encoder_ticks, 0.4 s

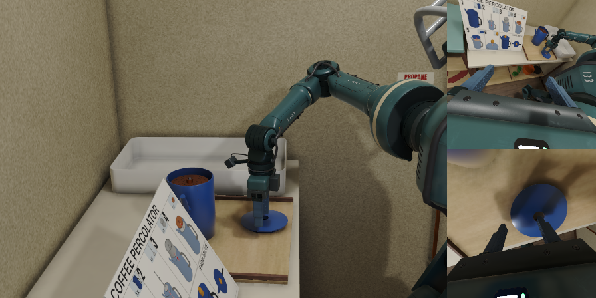R joints -25 96 10 120 -93 73 69, 337 -397 52, 1 1 -100, -59 -80 -1, 63. L joints -5 68 66 136 -47 86 6, 256 257 373, 44 -74 -50, -79 -59 17, 110. Torso joints 325. Base. Camera 905 884 771, -32 -88 -36, -93 36 -4
1763,3141,2157,3418,989,2882,2834,63,1990,2824,2798,3595,1512,3027,2122,110,325,0,0,2048

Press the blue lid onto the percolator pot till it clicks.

1712,3162,2154,3405,980,2827,2833,63,1990,2824,2798,3595,1511,3027,2122,110,325,0,0,2048
